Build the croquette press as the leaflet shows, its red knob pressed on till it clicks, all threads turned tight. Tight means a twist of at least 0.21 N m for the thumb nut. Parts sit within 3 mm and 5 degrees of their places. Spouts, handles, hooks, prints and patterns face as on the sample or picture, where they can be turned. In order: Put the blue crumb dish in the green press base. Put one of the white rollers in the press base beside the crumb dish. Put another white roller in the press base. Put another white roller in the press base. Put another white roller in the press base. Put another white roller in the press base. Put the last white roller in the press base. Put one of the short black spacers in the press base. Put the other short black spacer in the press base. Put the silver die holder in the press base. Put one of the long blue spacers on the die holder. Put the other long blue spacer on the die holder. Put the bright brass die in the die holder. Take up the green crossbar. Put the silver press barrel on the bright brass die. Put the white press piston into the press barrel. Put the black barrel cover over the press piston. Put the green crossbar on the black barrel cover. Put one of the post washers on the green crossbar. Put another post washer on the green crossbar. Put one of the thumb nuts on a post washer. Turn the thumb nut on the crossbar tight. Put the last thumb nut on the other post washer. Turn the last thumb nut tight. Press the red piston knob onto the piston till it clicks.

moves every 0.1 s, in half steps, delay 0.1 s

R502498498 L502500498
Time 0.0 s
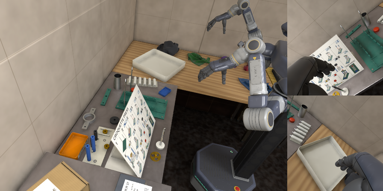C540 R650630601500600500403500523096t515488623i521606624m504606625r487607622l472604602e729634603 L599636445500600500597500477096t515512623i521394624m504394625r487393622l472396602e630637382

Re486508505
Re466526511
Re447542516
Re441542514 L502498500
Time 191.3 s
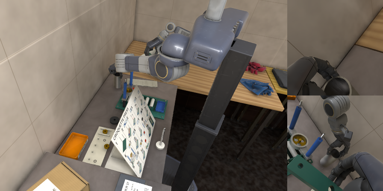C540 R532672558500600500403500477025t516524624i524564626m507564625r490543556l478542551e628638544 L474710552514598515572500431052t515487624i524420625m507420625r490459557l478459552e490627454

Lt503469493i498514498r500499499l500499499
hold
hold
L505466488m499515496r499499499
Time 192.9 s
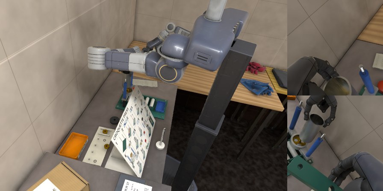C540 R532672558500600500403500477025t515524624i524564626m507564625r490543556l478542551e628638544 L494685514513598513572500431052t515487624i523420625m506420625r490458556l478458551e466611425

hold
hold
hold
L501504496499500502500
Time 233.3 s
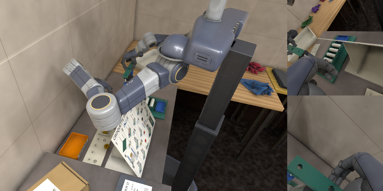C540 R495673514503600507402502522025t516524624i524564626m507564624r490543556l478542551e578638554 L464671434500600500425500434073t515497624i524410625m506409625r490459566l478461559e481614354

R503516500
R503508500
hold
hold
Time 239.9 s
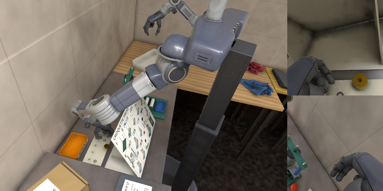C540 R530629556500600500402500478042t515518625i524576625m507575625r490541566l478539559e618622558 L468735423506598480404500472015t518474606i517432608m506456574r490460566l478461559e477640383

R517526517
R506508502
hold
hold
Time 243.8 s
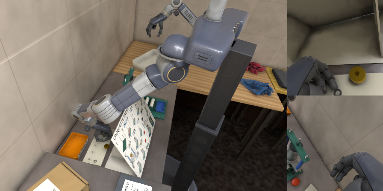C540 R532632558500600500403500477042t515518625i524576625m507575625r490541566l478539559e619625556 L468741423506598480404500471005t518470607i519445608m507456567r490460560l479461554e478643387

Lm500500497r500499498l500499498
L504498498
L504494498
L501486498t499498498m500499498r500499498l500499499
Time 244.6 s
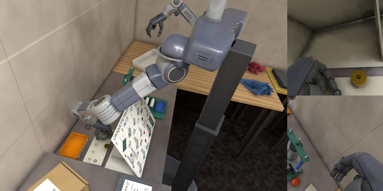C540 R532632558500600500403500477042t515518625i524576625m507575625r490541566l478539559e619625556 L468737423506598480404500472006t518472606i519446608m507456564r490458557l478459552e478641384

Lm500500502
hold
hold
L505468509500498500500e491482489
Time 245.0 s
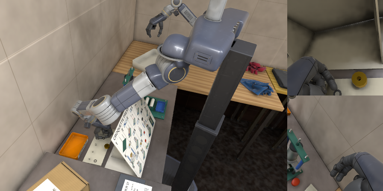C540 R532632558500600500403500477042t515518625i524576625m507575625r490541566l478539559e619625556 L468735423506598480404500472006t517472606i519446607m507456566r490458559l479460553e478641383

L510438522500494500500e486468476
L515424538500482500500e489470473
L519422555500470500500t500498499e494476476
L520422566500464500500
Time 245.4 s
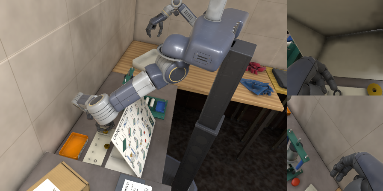C540 R532632558500600500403500477042t515518625i524576625m507575625r490541566l478539559e619625556 L471720432508598481409500459006t518472606i519446607m507456566r490458559l479460553e475634377

L523426572500464500500i501504498
L524430575500464500500t500497499m500500499r500500499l500499499
L522432576498464499500i501505497m500500498r500500498e489484504
L521434578498464499500t500496498i501506497r500499498l500499498e485482511
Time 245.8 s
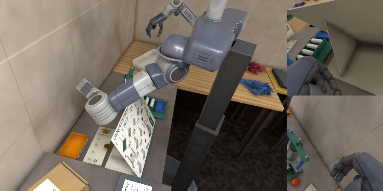C540 R532632558500600500403500477042t515518625i524576625m507575625r490541566l478539559e619625556 L476704448513598483423499436006t518471607i519446608m507456565r490458558l478459553e474631376

L520436579500464500500t500497498m500499498r500499498e486482514
L519436581501464498500i501505498e486486520
L519438581501464498500i501506497e484484526
L516440581500464500500t499498498e482480531
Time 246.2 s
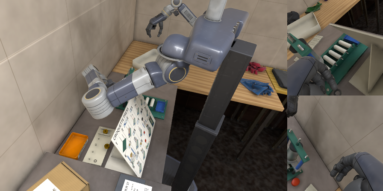C540 R532632558500600500403500477042t515518625i524576625m507575625r490541566l478539559e619625556 L480690467518598487443499418005t518470607i519445609m507455563r490457556l478458551e471627380

L513442584500464500500i501506496e478476539
L511446587500464500500e477474546
L509448589500464500500t500499498i501505497e479472553
L512452591500464500500t499500498i500504497m500501501r500500501l500500501e481470560
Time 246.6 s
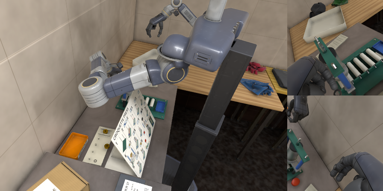C540 R532632558500600500403500477042t515518625i524576625m507575625r490541566l478539559e619625556 L482678487521597491467499405006t518471607i519445608m507455563r490457556l478458551e466621390

L517460592501464498500i500505497e483468567
L521466593501464498500t500498499e487466572
L527472593500464500500t500497499i501505497l501500500e491464579
L535484592502464501500t500496498i501506497m500499499r500500499l501500499e499468585
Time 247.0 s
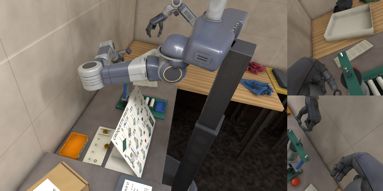C540 R532632558500600500403500477042t515518625i524576625m507575625r490541566l478539559e619625556 L487670508523597497494498400006t518471607i519446608m507456564r490457557l478458552e463613407

L541494591502464501500t500496497e508476590
L546508588500464500500i502507496e517482598
L547522581500464500500e524492590
L536538556503472500500e524510567
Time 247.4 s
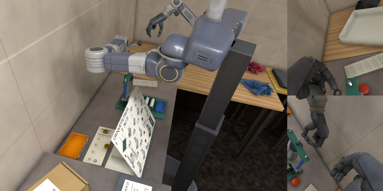C540 R532632559500600500403500477042t515518625i524576625m507575625r490541566l478539559e619625556 L498673531523597504522499403005t518470606i520445609m507455563r490457556l478458551e466609427

L521548531503482500500
L506534508500492500500
L500512497t500498498i500506496
Lt500500499i499504497
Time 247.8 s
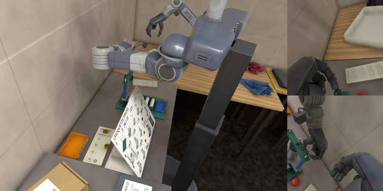C540 R532632558500600500403500477042t515518625i524576625m507575625r490541566l478539559e619625556 L499679534523597505528499404005t518470606i521445609m507455563r490457556l478458551e469612432

Lt500501499m500501501r500500501l500500501
Lm500501502r500501502l500501502
Lm500501503
hold
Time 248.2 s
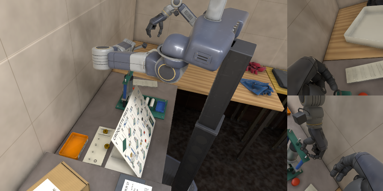C540 R532632558500600500403500477042t515518625i524576625m507575625r490541566l478539559e619625556 L499679534522597505528499404006t518472606i519446608m507456566r490458558l478459553e469612433

hold
L499498494
L498498493
hold
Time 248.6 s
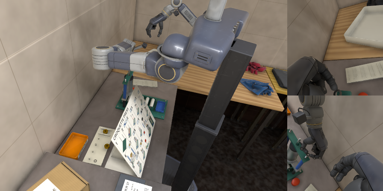C540 R532632558500600500403500477042t515518625i524576625m507575625r490541566l478539559e619625556 L499679533522597505528499404006t518472606i519446608m507456566r490458558l478459553e468612432

hold
hold
L503506497500500503500
L501514496502500504500
L501514496
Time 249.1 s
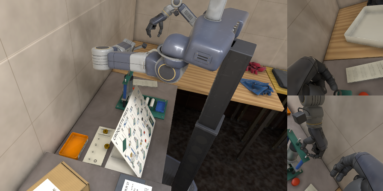C540 R532632558500600500403500477042t515518625i524576625m507575625r490541566l478539559e619625556 L499680533521598505528499404006t518472606i519446608m507456566r490458558l478459553e469613432

L501510496
L503508497
L503508497
hold
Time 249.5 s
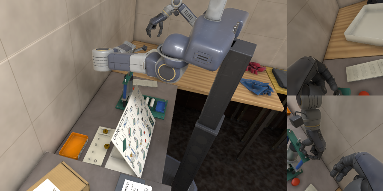C540 R532632558500600500403500477042t515518625i524576625m507575625r490541566l478539559e619625556 L499682533521598506528500404006t518472606i519446608m507456566r490458558l478459553e469614432

L500500497
hold
hold
hold
L501504496
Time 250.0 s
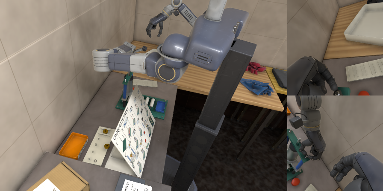C540 R532632558500600500403500477042t515518625i524576625m507575625r490541566l478539559e619625556 L499683533521598506528500404006t518472606i519446608m507456566r490458558l478459553e469614432

L501508496
L500510497
L501510498
L503510497e502500504
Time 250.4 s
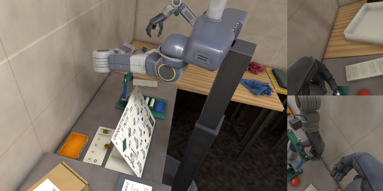C540 R532632558500600500403500477042t515518625i524576625m507575625r490541566l478539559e619625556 L499685533521598506528500404006t518472606i519446608m507456566r490458558l478459553e469616432

L501508496498500499500
L500504497
hold
hold
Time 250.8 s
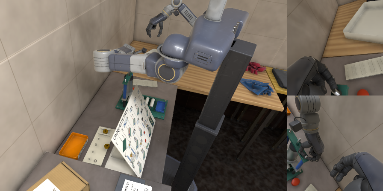C540 R532632558500600500403500477042t515518625i524576625m507575625r490541566l478539559e619625556 L499686533521598505528499404006t518472606i519446608m507456566r490458558l478459553e470615433

Li500502499r500500501l501500501
Li500501500r500500501l500500501
L501498496t500501500i500499500r500500499l500500499
Lt500503500i500498500r500500499l500500499
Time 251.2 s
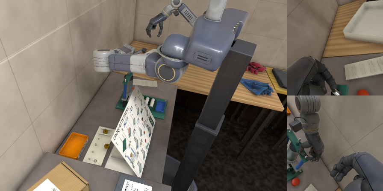C540 R532632558500600500403500477042t515518625i524576625m507575625r490541566l478539559e619625556 L499686533521598505528499404006t518472606i519446608m507456566r490458559l478459553e470615433

Li500497500
Lt499500500i499492500m500500502r500500502l500500502
Lt500496500m500500503
Lt500494500
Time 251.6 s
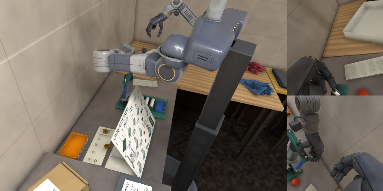C540 R532632558500600500403500477042t515518625i524576625m507575625r490541566l478539559e619625556 L499686533521598505528499404011t517473606i518439608m507456568r490458560l478459554e470615433

Lt499500500m500500506r500501506l501502505
Lt500499499i501504499m500500504r500501505
Lt500497498i500505498m499500500r500500501l501500501
L501494498t500502500i499494500m500500502r500500502l500500501
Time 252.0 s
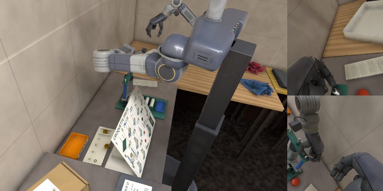C540 R532632558500600500403500477042t515518625i524576625m507575625r490541566l478539559e619625556 L499686533521598505528499404006t517470606i518441606m506456572r490459564l479461558e470615433

L501472498t500504501m500500502
L499448494r500500502
L492434478e482460477
L486432457
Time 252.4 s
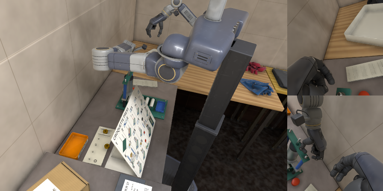C540 R532632559500600500403500477042t515518625i524576625m507575625r490541566l478539559e619625556 L498677531521598505528499404015t517474607i517433607m506456574r490459566l478461559e467610430

L475446430500506500500r500501500
L466464409500514500500e473482410
L463482401500524500500e480492400
L465500398500530500500e489508397
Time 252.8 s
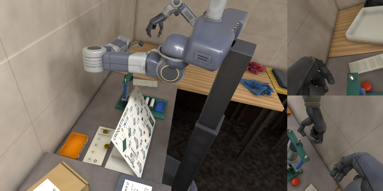C540 R532632558500600500403500477042t515518625i524576625m507575625r490541566l478539559e619625556 L491668514521598503518499402015t517474607i517433607m506456574r490460566l478461559e462605412

L467516399500532500500e498520399
L471528400498534499500
L476540404498534499500
L478548408500534500500
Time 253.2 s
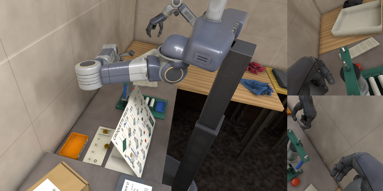C540 R532632558500600500403500477042t515518625i524576625m507575625r490541566l478539559e619625556 L484674492521598498494499400015t517474607i517433607m506456574r490460566l478461559e463613390

L478554408500534500500e527546434
L478554408500534500500e527536442
L479554410500534500500e528534451
L480552408499534502500e529532456
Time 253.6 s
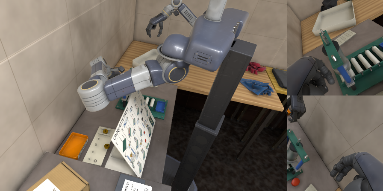C540 R532632558500600500403500477042t515518625i524576625m507575625r490541566l478539559e619625556 L479688469520598492466500406015t517474607i517433607m506456574r490460566l478461559e470622377

L480552408499532502500e526524462
L479550407500532500500e523518467
L479548407500534500500e520514473
L479548407500534500500e518512479
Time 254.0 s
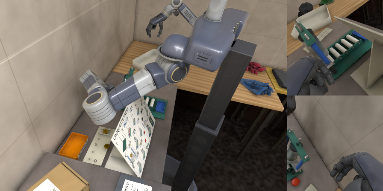C540 R532632558500600500403500477042t515518625i524576625m507575625r490541566l478539559e619625556 L474699449518598488444500417015t517474607i517433607m506456574r490460566l478461559e476627368

L482548407500534500500e514508483
L480548405499534502500e512506486
L479546407500532503500e509504489
L482546407500532500500e508506494
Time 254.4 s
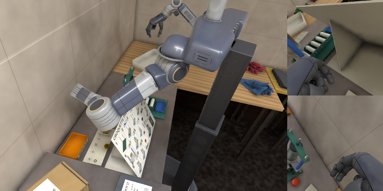C540 R532632558500600500403500477042t515518625i524576625m507575625r490541566l478539559e619625556 L469709428514598485425500433015t517474607i517433607m506456574r490460566l478461559e479628364

L482546407500534500500e504504498
L480546405499534502500e502504501
L480548405499532502500e500506503
L480550408500532500500e501512508
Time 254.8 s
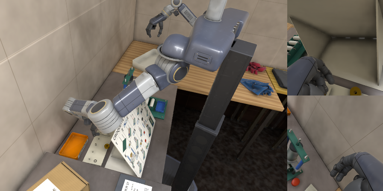C540 R532632558500600500403500477042t515518625i524576625m507575625r490541566l478539559e619625556 L465720407510598481411500454015t517474607i517433607m506456574r490460566l478461559e480630364

L482552409500534500500e498512514
L482554415500532500500e497514519
L487554432499520502500e499522520
L492548454499508502500e502524523
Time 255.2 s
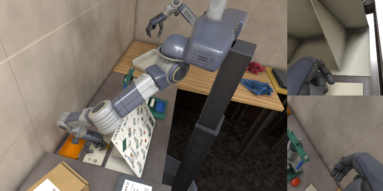C540 R532632558500600500403500477042t515518625i524576625m507575625r490541566l478539559e619625556 L461731392507598480404500471015t517474607i517433607m506456574r490460566l478461559e480634367

L496528476
L501508493
R503500500
hold
hold
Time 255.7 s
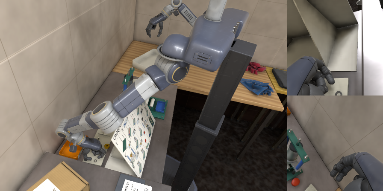C540 R532632558500600500403500477042t515518625i524576625m507575625r490541566l478539559e619625556 L461735388506598480404500472015t517474607i517433607m506456574r490460566l478461559e481635369

hold
L502500501
L502500504
hold
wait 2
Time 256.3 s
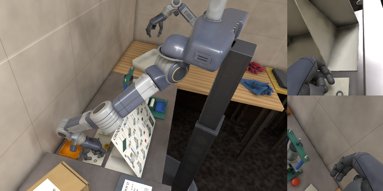C540 R532632558500600500403500477042t515518625i524576625m507575625r490541566l478539559e619625556 L460735389506598480404500471015t517474607i517433607m506456574r490460566l478461559e480636369

L503516500
L504530501
L503530503
L502522501
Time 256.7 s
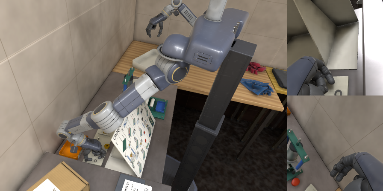C540 R532632558500600500403500477042t515518625i524576625m507575625r490541566l478539559e619625556 L461739389506598480404500471015t517474607i517433607m506456574r490460566l478461559e481639373

L500512500
hold
hold
hold
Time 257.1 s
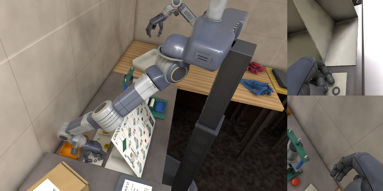C540 R532632558500600500403500477042t515518625i524576625m507575625r490541566l478539559e619625556 L461741389506598480404499471014t518474606i517433607m506456574r490460566l478461559e481640374

Lt500496501i500504501
hold
Li501505500
Lt500497500i501505500
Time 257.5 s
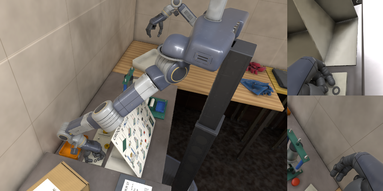C540 R532632558500600500403500477042t515518625i524576625m507575625r490541566l478539559e619625556 L460741389506598479404499471010t518471606i518437608m506456574r490460566l478461559e481640374

Li501505500
Lt499497500i500505500
Lt499497500i500505500
Lt499497500i500504500
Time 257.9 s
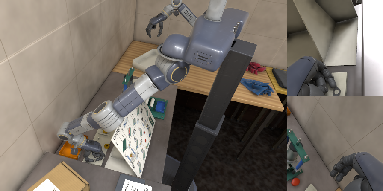C540 R532632558500600500403500477042t515518625i524576625m507575625r490541566l478539559e619625556 L460741389506598480404500471004t518468606i518442608m506456574r490460566l478461559e481640374

Lt500500499i500501499
Lt501497498i501503498m500500498r500499498l501499499
Lt501495498i501505497m500500497r500500497l501499497
Lm500500497r500500497
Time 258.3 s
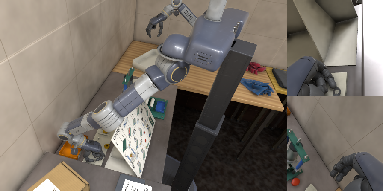C540 R532632558500600500403500477042t515518625i524576625m507575625r490541566l478539559e619625556 L460741389506598480404500471004t518467606i519442608m506456572r490460564l479460558e481640374

Lm500500497r500500497l501500498
Lm500500497r500500497l500500498
hold
L504502498m500500497r500500497l500500498
hold
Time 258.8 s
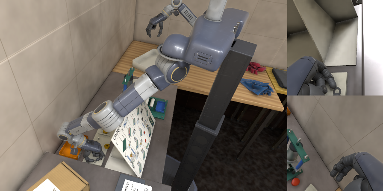C540 R532632558500600500403500477042t515518625i524576625m507575625r490541566l478539559e619625556 L460741389506598480404500471003t519467606i518442608m507456568r490460561l479460555e481640374

L504500498t499496497m500500497r500499497l500499498
L504498498
L503496500i501506497m500500497l500499498
L501494498t499498498i501505497m500499498r499499498
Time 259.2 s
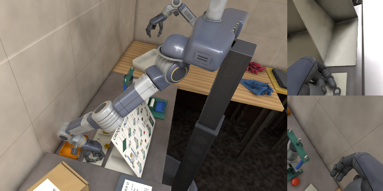C540 R532632558500600500403500477042t515518625i524576625m507575625r490541566l478539559e619625556 L461741389506598480404500472003t518467606i518441608m507456565r490459558l478459553e481640374

L501486498t499500499i501503498m500499499r499498499
L501480498m500500501r500499501l500500501
L501478498m500501502
L503478500m500501503r500500502l501500502
